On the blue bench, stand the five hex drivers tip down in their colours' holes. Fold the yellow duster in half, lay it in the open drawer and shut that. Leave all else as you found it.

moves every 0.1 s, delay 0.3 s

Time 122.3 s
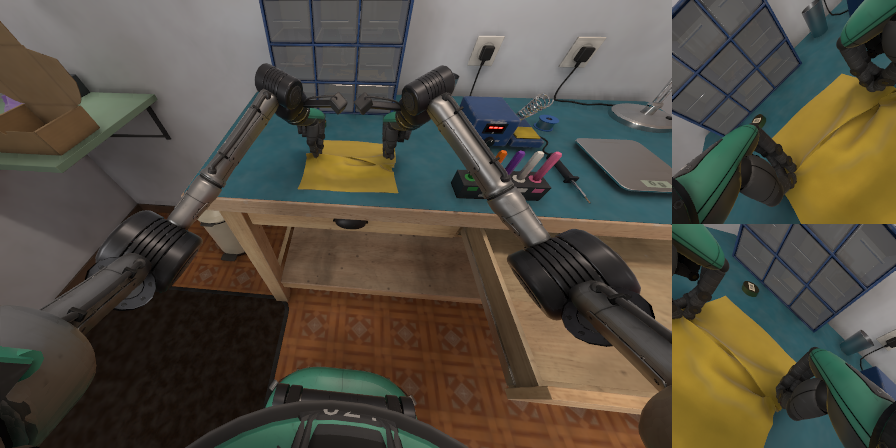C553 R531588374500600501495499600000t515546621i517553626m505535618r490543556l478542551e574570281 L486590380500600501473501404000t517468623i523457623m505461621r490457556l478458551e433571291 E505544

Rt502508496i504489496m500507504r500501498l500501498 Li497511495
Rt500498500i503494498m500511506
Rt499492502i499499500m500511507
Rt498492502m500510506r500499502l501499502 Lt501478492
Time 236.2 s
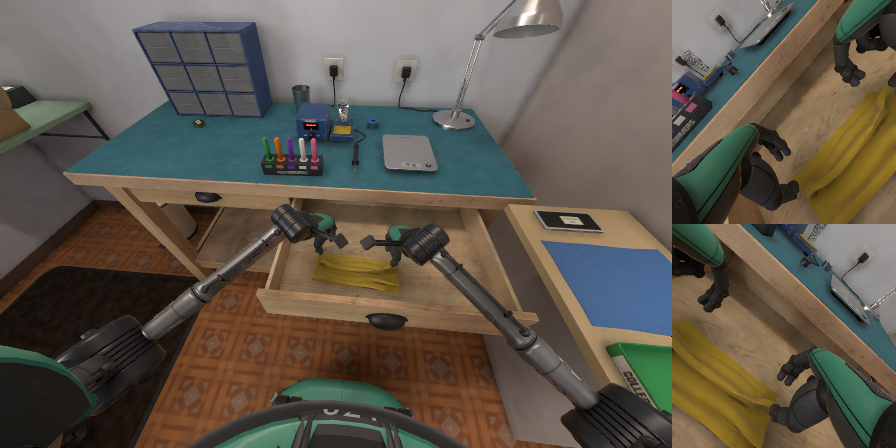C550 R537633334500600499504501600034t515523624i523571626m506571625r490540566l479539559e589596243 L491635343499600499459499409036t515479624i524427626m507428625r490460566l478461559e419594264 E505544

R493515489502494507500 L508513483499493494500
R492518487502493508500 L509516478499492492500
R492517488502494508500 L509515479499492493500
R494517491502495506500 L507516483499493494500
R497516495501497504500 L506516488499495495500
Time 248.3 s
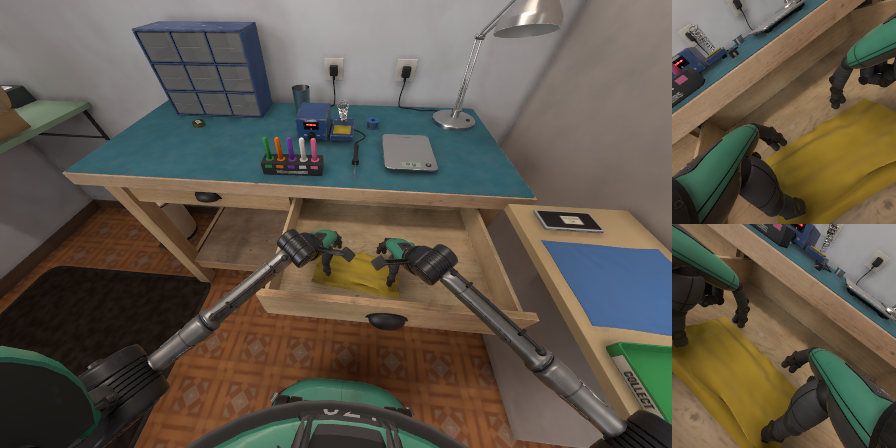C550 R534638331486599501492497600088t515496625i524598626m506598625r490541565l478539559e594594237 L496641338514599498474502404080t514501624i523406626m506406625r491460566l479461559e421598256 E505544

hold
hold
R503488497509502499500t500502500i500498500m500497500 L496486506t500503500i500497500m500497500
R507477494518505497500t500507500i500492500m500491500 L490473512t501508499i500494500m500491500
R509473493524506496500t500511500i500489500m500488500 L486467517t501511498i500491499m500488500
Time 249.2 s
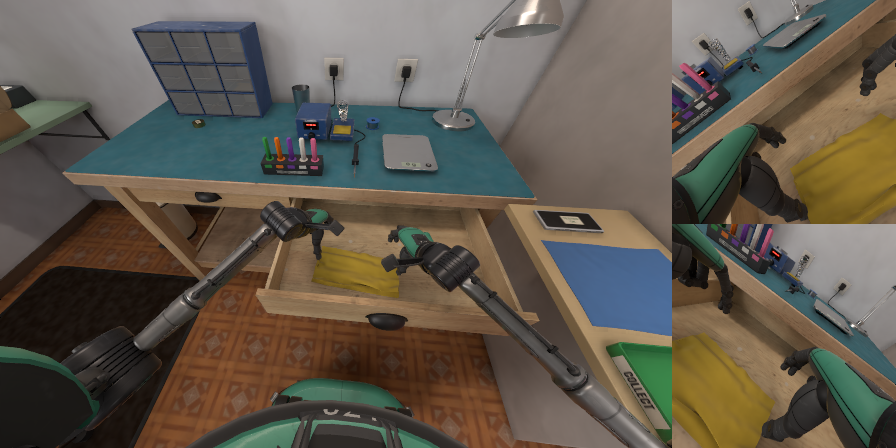C550 R540625331491596528498472596070t515504625i524589626m506588625r490541565l478539559e598593224 L489626345514599498474502404096t515510623i524398625m506396625r491460566l479461559e417594263 E505544

R507490462519504497500t500509500i500489500m500495500 L484469522i500499500
R506495451515503498500t500509500i500494500m500495500 L490480513
R506499444512502498500t500500499e477475430
R506501442511502498500t501509498i499493498m500491498r500500499l500500499e487466439 L500499500
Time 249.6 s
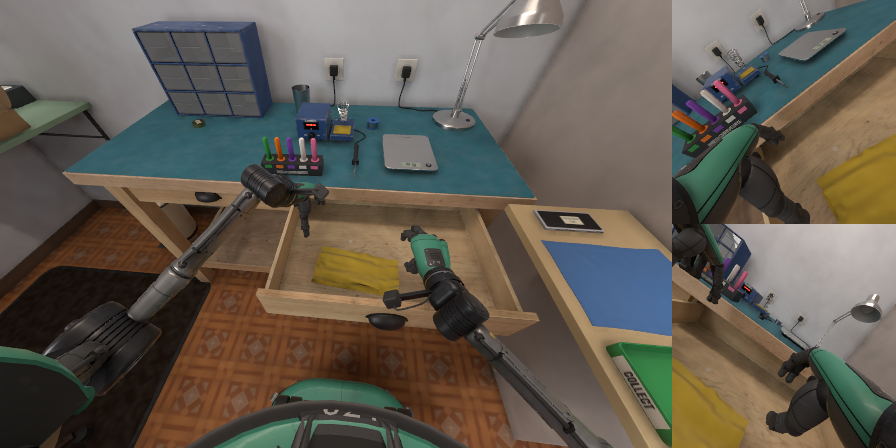C550 R545616322500578563504437578042t515516625i524574626m506573625r490541565l478539559e592593201 L481610356514599498474501404096t516512623i524394624m506393625r491460566l479461559e416588271 E505544

R505502443510503498500t500504500i500498500m500498500r500500501l501500500e504461457
R505502445510502498500t500508499i499496499m500498499r500499500l501500499
R505503448510502499500t499499501i500502501m500503501r500500501l500500501
R504511457507501500500t499499500
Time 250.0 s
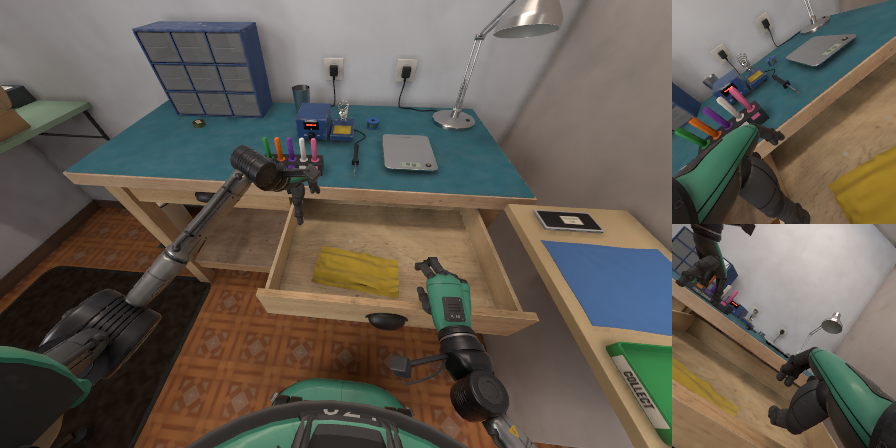C550 R548615302504568573505427568030t516523624i524567625m506567624r490541565l478539559e588579177 L480608357514599498474501403096t516512622i524394624m506393625r491460566l479461559e416588273 E505544

R502521469503501500500
R501532482499501500500
R501541492496501500500e490513502
R501545498494500500500e488517504
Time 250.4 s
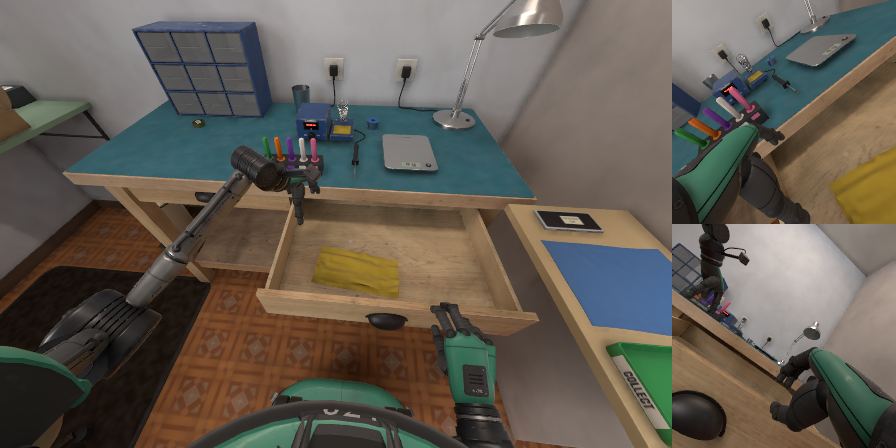C550 R550618282507559580505419559029t515525624i523568626m506569625r490540566l478539560e596569174 L480608357514599498474501403096t516512622i524394624m506393625r491460566l479461559e416588272 E505544

R501545500493500500500
R501545500493500500500 L500500500
R500542499493500501500
R500528499495500501500
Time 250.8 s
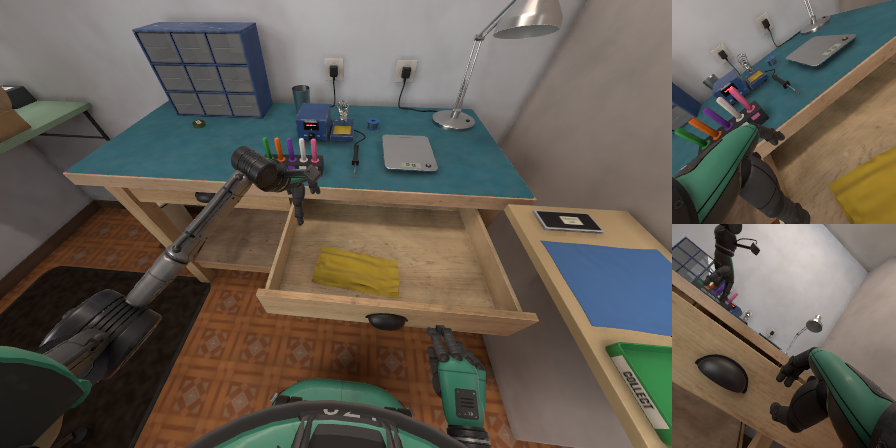C550 R550636279507563577506423563030t515524624i523569626m506569625r490541566l478539560e592576176 L480608357514599498474501403096t516512622i524394624m506393625r491460566l479461559e416588272 E505544

hold
hold
hold
R500500500
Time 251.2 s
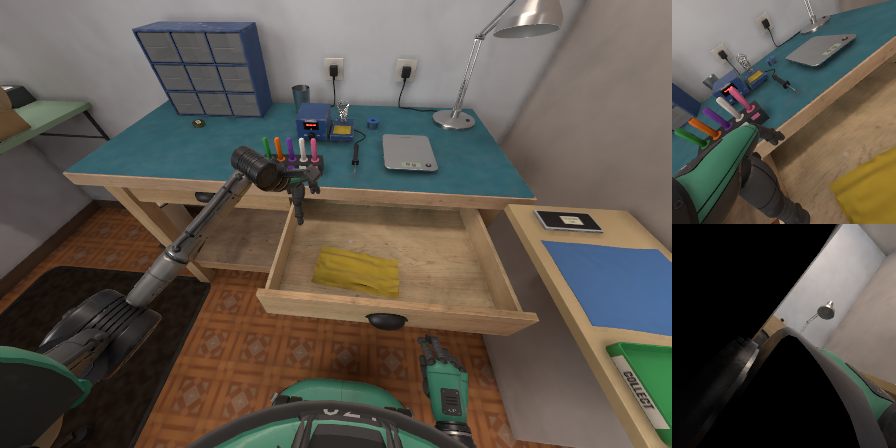C550 R550650279507569572507428569030t515524624i523569626m506569625r490541566l478539560e590581179 L480608357514599498474501403096t516512622i524394624m506393625r491460566l479461559e416588272 E505544

hold
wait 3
R501499509
R502500518
R503500527
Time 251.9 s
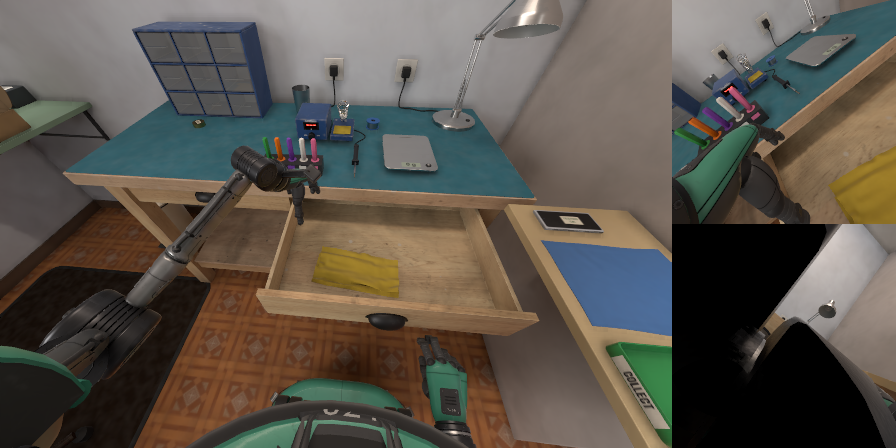C550 R550650279507569572506428569030t515524624i523569626m506569625r490541566l478539560e590581179 L480608357514599498474501403096t516512622i524394624m506393625r491460566l479461559e416588272 E505544

R504500534499500500500e491514510
R504499542
R506499552499501500500
R507500557498500500500i501503500m500510503
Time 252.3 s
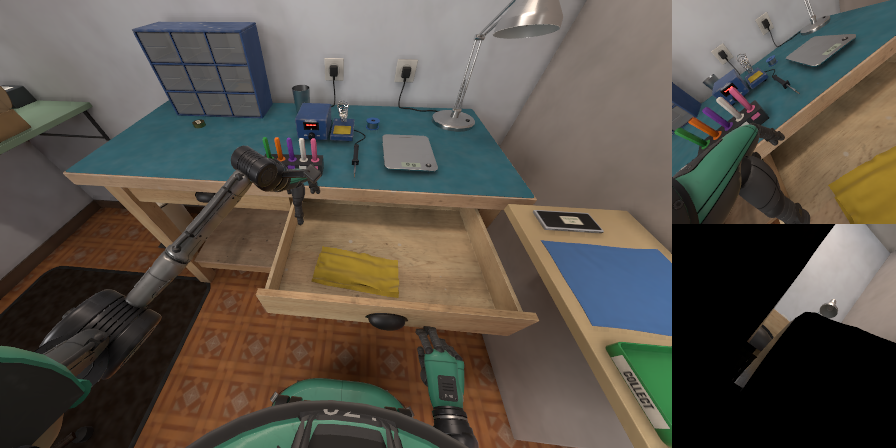C550 R551650287506569572506428569028t515524624i523569626m506565624r490541566l478539560e588585182 L480608357514599498474501403096t516512622i524394624m506393625r491460566l479461559e416588272 E505544

R507500557498500500500m501512504
R507500555498500500500i501503500m501513504
R507499554i500502500m501513504e483521531
R507499554498500500500i499500500m500513503
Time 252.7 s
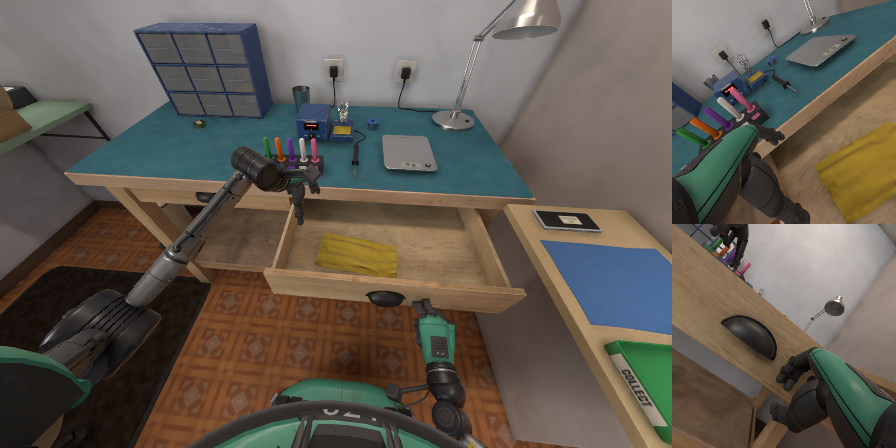C550 R553650307507570571507429570026t515524624i524568625m506562623r490541566l478539560e583594192 L480608357514599498474502403096t516512622i524394624m506393625r491460566l479461559e416588273 E505544

R507499554m500514503
R507499555i500499500m500514503
R507499555499500500500m500515503
R507498555m500515503
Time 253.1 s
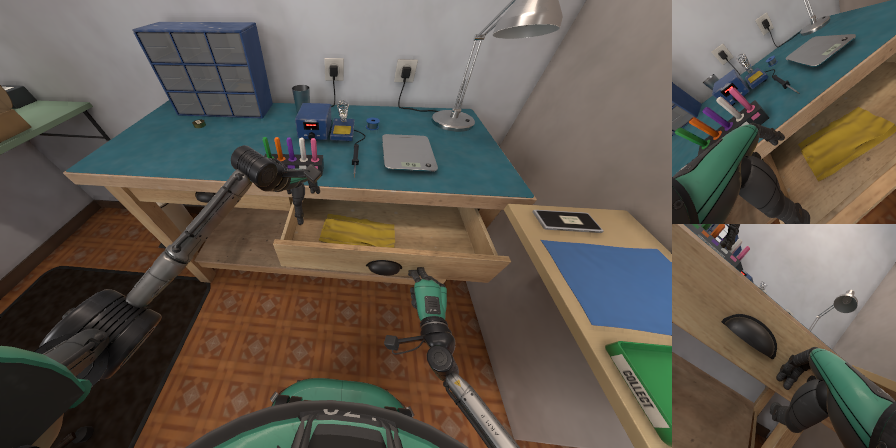C550 R555650328507572570506430571028t515524624i524570625m506565624r490541566l478539560e576601206 L480608357514599498474502403096t516512622i524394624m506393625r491460566l479461559e416588273 E505544

R507498554498501500500m500515503
R507498553
R507498551499500501500m500515502
R507498546499500500500m500515502e503492547
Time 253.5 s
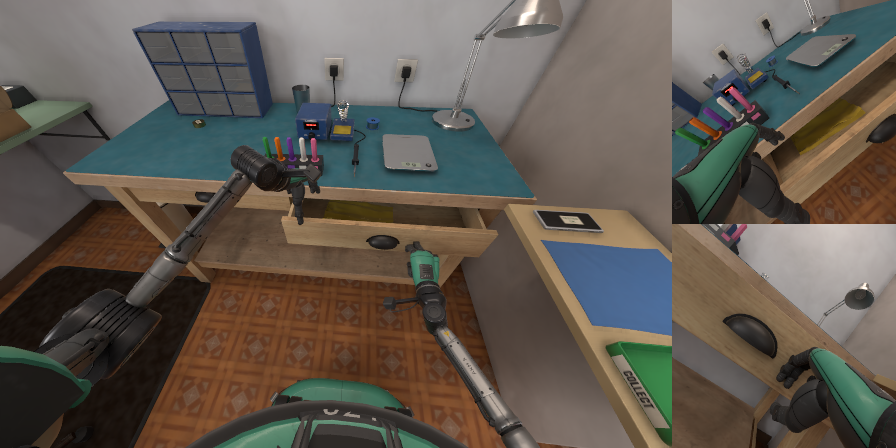C550 R557650350506572569506431572029t515524624i524569625m506567625r490541566l478539560e571605224 L480608357514599498474502403096t516512622i524394624m506393625r491460566l479461559e416588273 E505544

R507497540
R506497531499501500500m500514502
R505498524
R504498519m499513502
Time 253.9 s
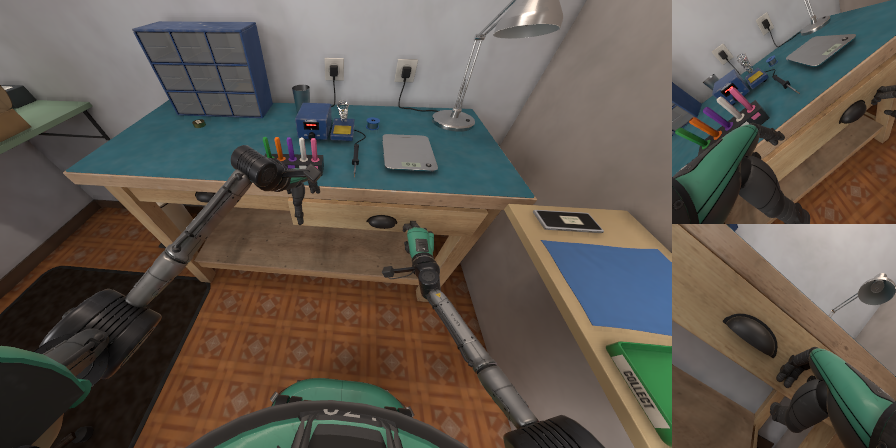C550 R558650369506574567506432573030t515524624i524569625m506569625r490541566l478539560e571602242 L480608357514599498474502403096t516512622i524394624m506393625r491460566l479461559e416588272 E505544

R504498515
R503498513m499512502
R503498511
R503499508
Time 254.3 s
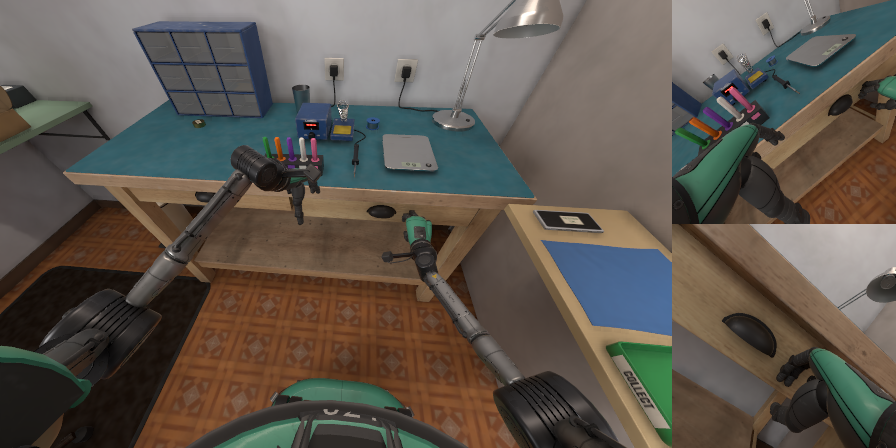C550 R559650378506574567507433574031t515524624i524569625m506571626r490541566l478539560e570600250 L480608357514599498474502403096t516512622i524394624m506393625r491460566l479461559e416588272 E505544

hold
Rm500511501
Rm500510501
hold
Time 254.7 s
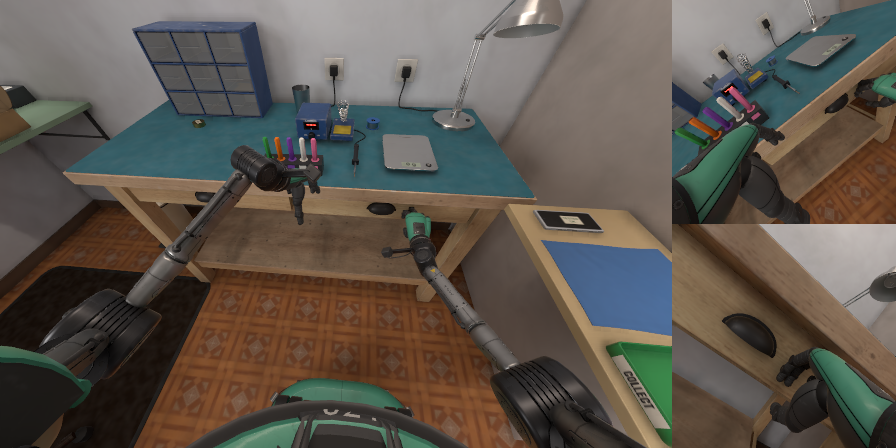C550 R559650380506574567507433574031t515524624i524569625m506571626r490541566l478539560e570599253 L480608357514599498474501403096t516512622i524394624m506393625r491460566l479461559e416588272 E505544

R503498504m500509502
R503498506
R503499507
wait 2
Rm499509501
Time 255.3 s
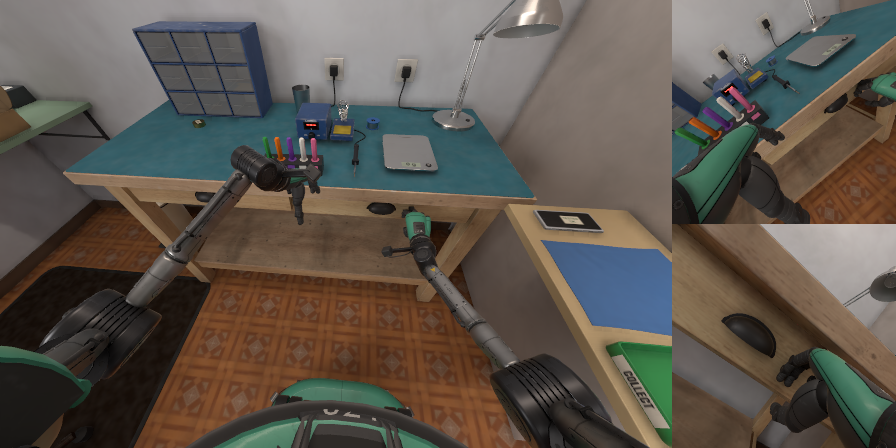C550 R560650381506574567507433574030t515524624i524569625m506570626r490541566l478539560e570598254 L480608357514599498474501403096t516512622i524394624m506393625r491460566l479461559e416588273 E505544

R502499503
hold
R501499493t500494500i500506500m499516501
R499499476t500488500i500512500m499524500
R497501461t500484500i500516500m500526498
R496501455t500482500i500517500m501512498
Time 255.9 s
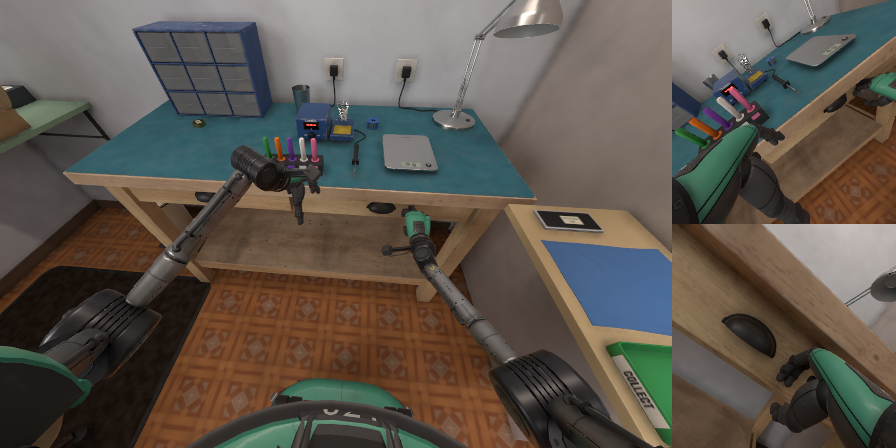C550 R560649380506574567507433574034t515523624i524570625m506575626r490541566l478539560e570599253 L480608357514599498474501403096t516512622i524394624m506393625r491460566l479461559e416588272 E505544

R496500455t500482500i500516500m501507500
R496500455t501482500i500516500m501506501
R496500455t501486499i500515499m500509501
R496500455t500491499
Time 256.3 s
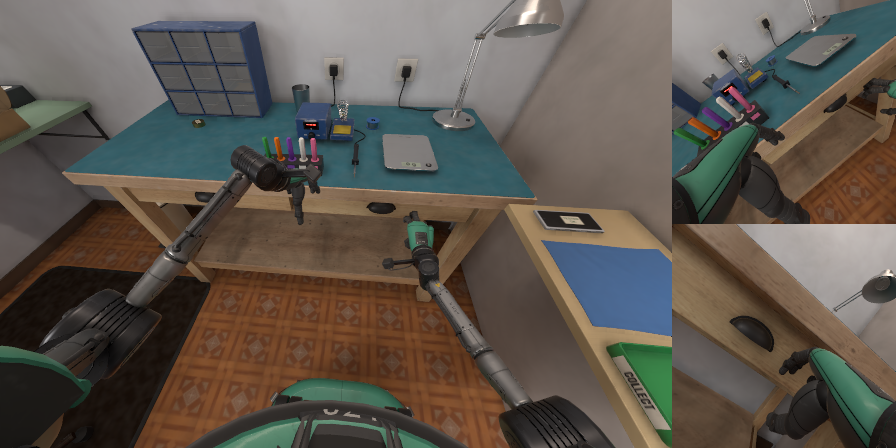C550 R558649365506574567507433574073t515505624i524589626m506597624r490541566l478539560e571604234 L480608357514599498474501403096t516512622i524394624m506393625r491460566l479461559e416588272 E505544

R497500465
R498500482
hold
hold
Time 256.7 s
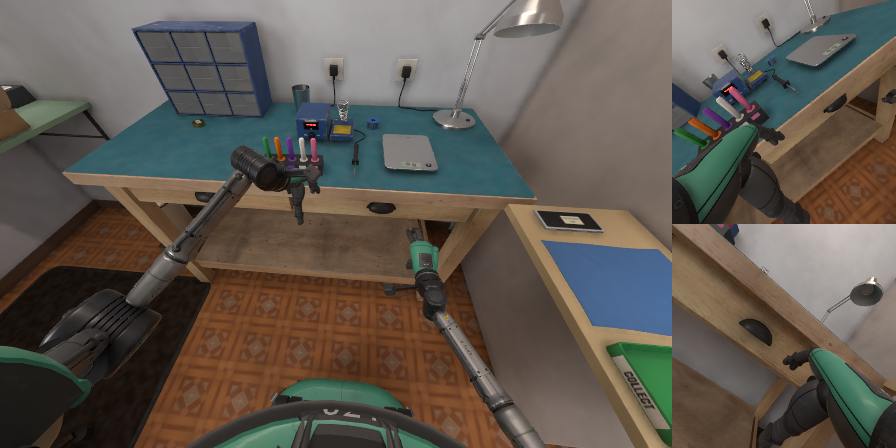C550 R557649346507574567507433574096t515487623i524604625m506606626r490541566l478539560e573604217 L480608357514599498474501403096t516512622i524394624m506393625r491460566l479461559e416588272 E505544

hold
hold
hold
hold
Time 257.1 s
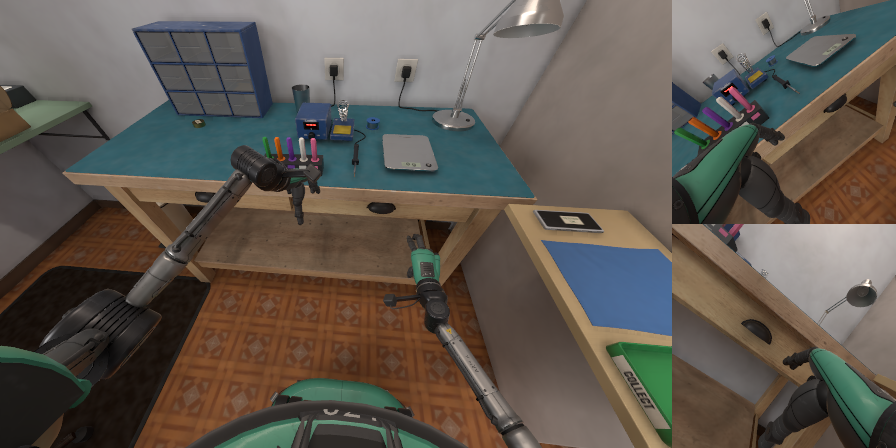C550 R556649344507574567507433574096t515487623i524604625m506606626r490541566l478539560e574604216 L480608357514599498474501403096t516512622i524394624m506393625r491460566l479461559e416588272 E505544

hold
hold
hold
hold
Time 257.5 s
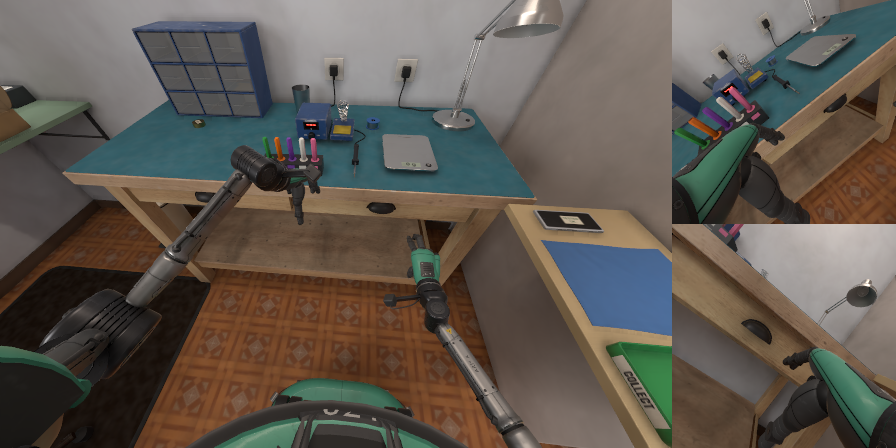C550 R557649344507574567507433574096t515487623i524604625m506606626r490541566l478539560e574604216 L480608357514599498474501403096t516512622i524394624m506393625r491460566l479461559e416588272 E505544

hold
R500500500
hold
hold
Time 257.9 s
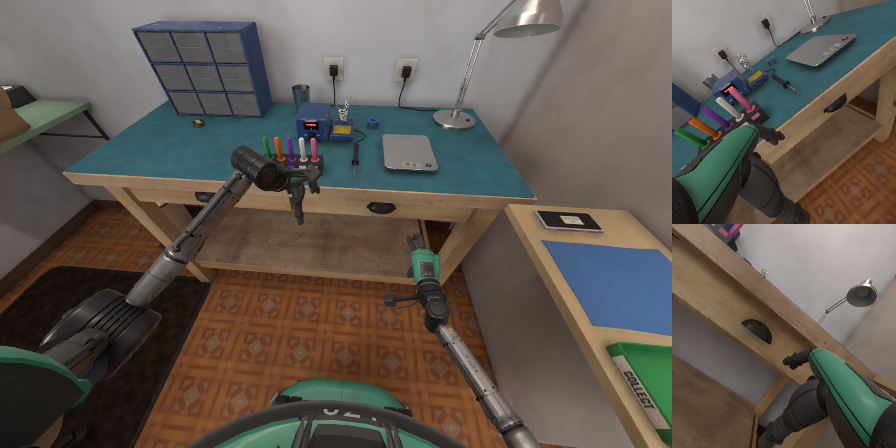C550 R557649344507574567507433574096t515487623i524604625m506606626r490541566l478539560e574604216 L480608357514599498474501403096t516512622i524394624m506393625r491460566l479461559e416588272 E505544

hold
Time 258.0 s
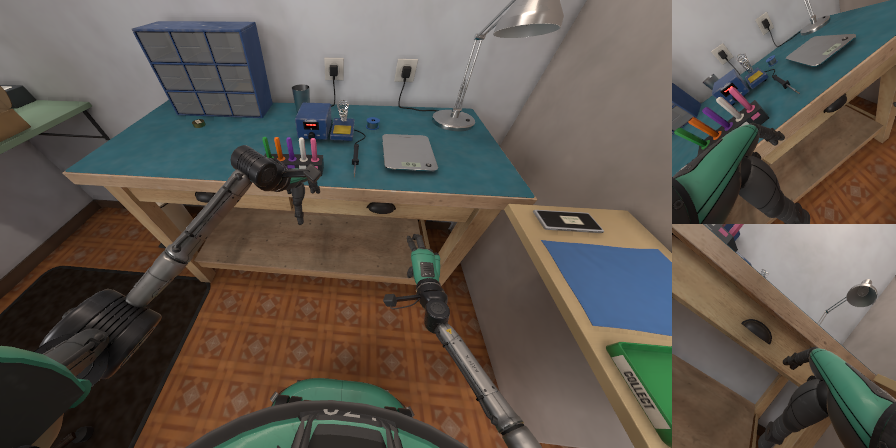C550 R557650344507574567507433574096t515487623i524604625m506606626r490541566l478539560e574604216 L480608357514599498474501403096t516512622i524394624m506393625r491460566l479461559e416588272 E505544

hold
hold
hold
hold
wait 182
done
